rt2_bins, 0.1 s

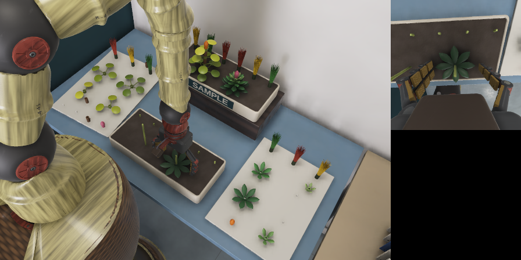R 379 -86 79, 0 0 -100, 0 -100 0, 120. Base. Camera -54 -436 1053, 48 32 -82, 58 -81 3

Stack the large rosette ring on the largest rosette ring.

0 129 127 140 128 128 128 24 128 128 128
